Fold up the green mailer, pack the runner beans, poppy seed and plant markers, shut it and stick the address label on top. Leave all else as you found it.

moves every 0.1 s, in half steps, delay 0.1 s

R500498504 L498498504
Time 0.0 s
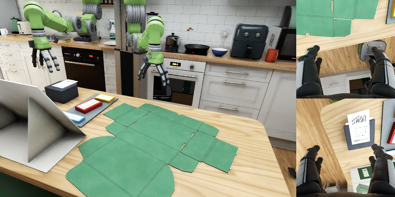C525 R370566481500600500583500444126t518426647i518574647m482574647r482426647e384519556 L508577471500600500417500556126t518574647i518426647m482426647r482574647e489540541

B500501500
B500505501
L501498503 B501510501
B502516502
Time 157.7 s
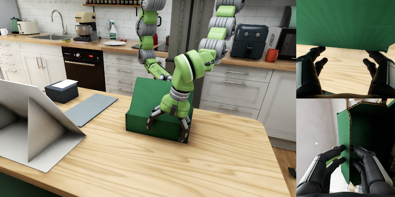C525 R517567429469468410490595470002t519493646i518511648m482511648r482492645e500565548 L517593385483597515593521470100t519557647i518441646m482442647r482558647e566533444

R518480575544500484500t500491499i500508499m500508499r500490500 Li500501500
R511470555548500484500t500483500i500512500m500512500r500482501 Lt500499500
R507456529548500486500t500483501i500514500m500514500r500482501 Lt499501500i500502500
R506446511548502486500t500490501r500490501
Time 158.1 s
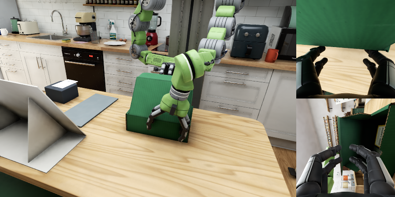C525 R520562442468503405501600503025t518479646i518520647m482520647r482479646e487558556 L517593386483597515593521470098t520555647i518441646m482442647r482558647e566533444

R505442504548502486500 Lt499502500
R504442502548500484500m500501500 Lt500502500
R498450490547500483500e559478465 Lt500502500e500500500
R490458472546500485500
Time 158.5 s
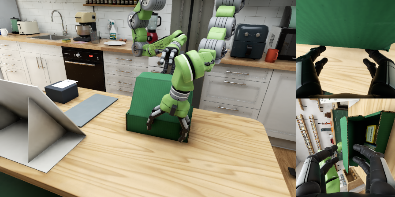C525 R520551443470540413513592538038t518473646i518527647m482527647r482473646e491554553 L517593386483597515593521471099t519557647i518442646m482442647r482558647e566533444

R484468452548500486500
R479474438548498486500
R475474432548498486500
R474476430548500486500
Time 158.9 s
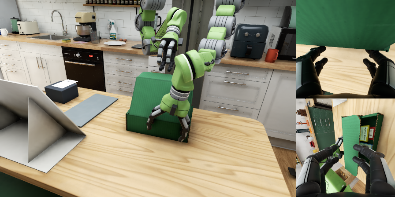C525 R516546432477571433523570567038t518473646i518527647m482527647r482473646e507548536 L517593386483597515593521471100t519558647i518442646m482442647r482558647e566534444

R481480448536500487500
R491488481
R497496501503500499500
hold
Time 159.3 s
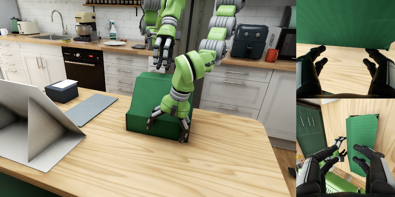C525 R513544423483585450527553580038t518473646i518527647m482527647r482473646e511536515 L517593385483597515593521471100t519558647i518442646m482442647r482558647e566534444

hold
R496522498503498499500
R493544495507496499500
R499556513508496497500
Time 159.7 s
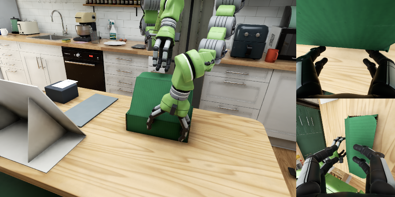C525 R512547423484586451527551582038t518473646i518527647m482527647r482473646e511537515 L517593386483597515593521471100t519558647i518442646m482442647r482558647e566534444

R507562534508498497500
R511562540
R508560532
R505554519497500501500m500502500
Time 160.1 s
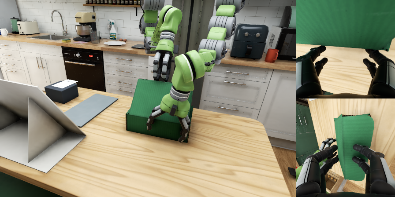C525 R514560429486588455526547584038t518473646i518527647m482526647r482473646e509542521 L518593386483597515593521471100t519558647i518442646m482442647r482558647e566534444

R501544507492500503500
R500536500482500507500
R499528497474500509500m500502500
R499520493
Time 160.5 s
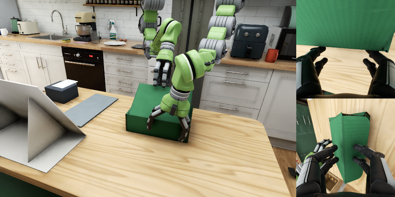C525 R514569430483583447525556579039t518473646i518528647m482527646r482473646e508549529 L517593385483597515593521471100t519558647i518442646m482442647r482558647e566534444

R496518489 Li500500501
R498526495490500502500i500499500
R500532504481500505500
R503534512474500509500
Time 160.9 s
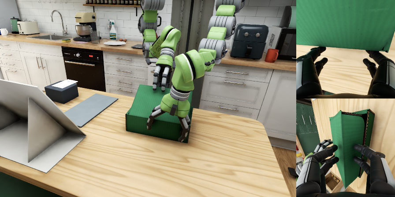C525 R514574429482578440523562575039t518473646i518528647m482528646r482473646e507552534 L518593385483597515593521471100t519558647i518442647m482442647r482558647e566533444

R504532515474500509500i500498500m500499500
R504522515492500503500
R503510512513500495500t500503499i500495499m500496499r500504499
R504506511526500491500t500507498i500491498m500491498r500510498
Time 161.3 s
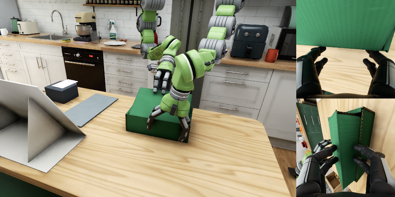C525 R515579432479572433521570568040t518471647i518527647m482528646r482471647e504555544 L517593386483597515593521471100t519558647i518442647m482442647r482558647e566534444

R505512513533500490500
R505512513535500489500t500506499i500495499
R505516513535500489500t500505500i500496500m500496500r500507499
R504524511525500493500m500498500
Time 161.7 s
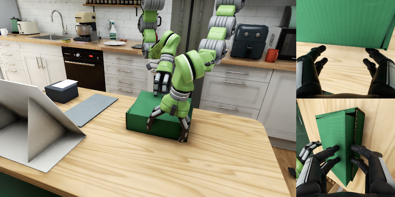C525 R516582434485587452526550583025t518478645i518519645m482520645r482478645e506553536 L517593385483597515593521471100t519558647i518442647m482442647r482558647e566534444

R502530510514500497500t500500501i500501501m500501501r500503500
R503528508507500499500i500503501m500503501r500501500
R502518505t500495501i500507501m500506502r500497501 L502492501
R497478501497502501500t500494501i500508501m500507502r500493501 L510464491
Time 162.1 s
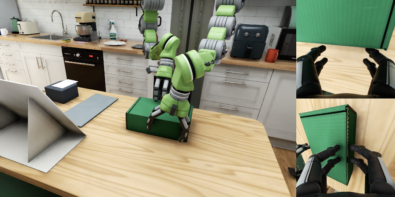C525 R516588436488591461527541587024t518479646i518520646m482520645r482478646e507552532 L517593386483597515593521470100t519558647i518442647m482442647r482558647e566534444

R491442500493504501500m500506501r500493501 L523436482
R472440503488504503500t500497500m500503500r500496500 L544430489
R450458509482502507500r500499500 L565438500
R441468511476500509500r500501500 L576442507
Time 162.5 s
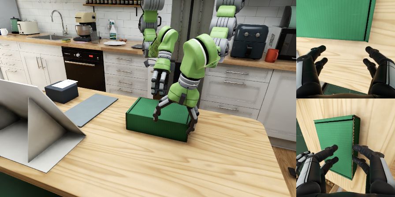C525 R511578436485588455529547583037t518473647i518526647m482527647r482472647e507551534 L525581382482597514593521471100t519558647i518442647m482442647r482558647e568532442

R445472511477500508500 L573446508
R466482507485500504500 L545468506
R488494503 L514490504
hold
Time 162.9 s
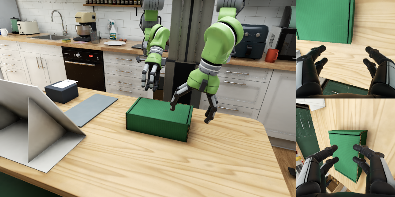C525 R502573438482581444526559576038t518473647i518527647m482527647r482473647e506552543 L537572384482597514593521471100t519558647i518442647m482442647r482558647e575532443

hold
hold
hold
hold
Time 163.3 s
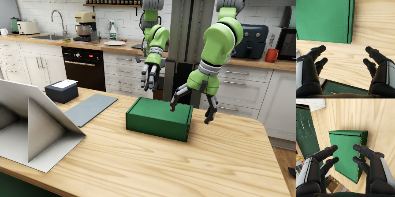C525 R502573437482581444526559577038t518473647i518527647m482527647r482473647e505552543 L536572383483597515593521471100t519558647i518442647m482442647r482558647e575532443

R502500505 L505498504
hold
hold
hold
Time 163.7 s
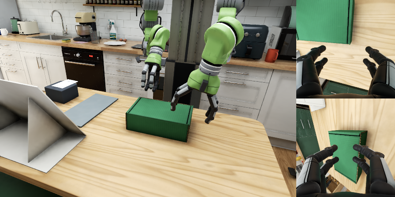C525 R502573438482581444526559576038t518473647i518527647m482527647r482473647e505552544 L537572383483597515593521471100t519558647i518442647m482442647r482558647e575532443

R498510519487504505500t500505500i500495500m500495500r500505500 L502496510494514498500t500495500i500504500m500504500r500495500
R497518538476506511500 L505494518490530498500
R495520546468506512500t500505500i500495500m500495500r500505500 L508494523490534498500m500504500r500495500
R495520546468506512500t500501500i500499500m500499500r500501500 L508494523491534496500t500498500i500504500m500505500r500495500
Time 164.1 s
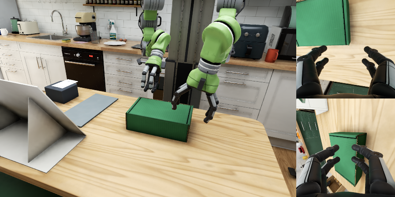C525 R501576442476573436525569568029t518477647i518523647m482523647r482477647e503553553 L538572385486598512588518457092t519554647i518445647m482445647r482554647e575532445

R494522543468506512500t500507498i500491497m500491497r500510497 L508496521489534495500i500504500r500495500
R495522541468504512500t500502500i500498500m500498500r500502500 L507496518488534497500t500498500i500504500m500505500r500495500
R496522540468504512500t500506499i500492498m500492498r500508498 L507496518490532498500t500497500i500504500m500505500r500495500
R498524540468506512500t500512496i500483494m500483494r500517494 L507496518491532496500t500497500i500504500m500505500r500495500
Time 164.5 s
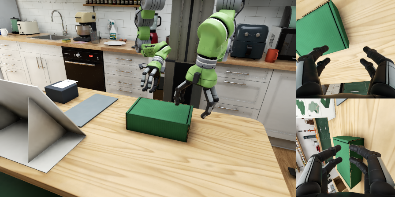C525 R500580451467553422520585550020t518482646i518518646m482518646r482482646e494552570 L539571389490599507574512434086t519552647i518449647m482450647r482548647e576533451

R497524542468506512500t500499501i500502501m500502501r500498501 L507496518491534496500t500497500i500504500m500505500r500495500
R497520538471504511500t500494502 L508496521491534496500t500497500i500504500m500505500r500495500
R499512523480502506500 L509496519489534495500t500496500i500504500m500505500r500495500
L509496519488534497500t500496500i500504500m500505500r500495500
